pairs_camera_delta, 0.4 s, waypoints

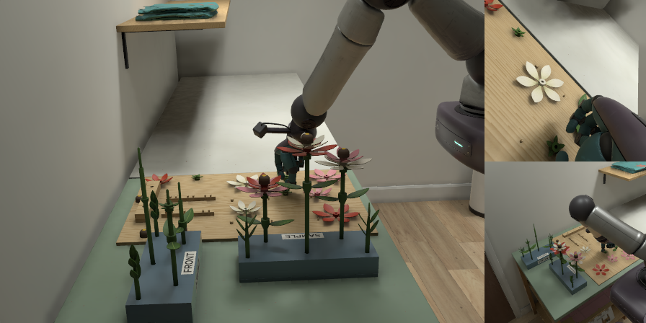R 106 54 1319, 4 94 33, -25 -31 92, 14, tips 17 26 107, 17 68 107, 6 43 74, -10 41 66, -21 39 60. Base. Camera 532, -4 -94 -33

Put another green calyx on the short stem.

position x=+1 y=+23 z=+8 rotation rx=+0.0 ry=+0.0 rz=-0.1 thumb thumb_x=+0 thumb_y=+0 thumb_z=+0 middle middle_x=+0 middle_y=+0 middle_z=-1 little little_x=+0 little_y=+0 little_z=+0
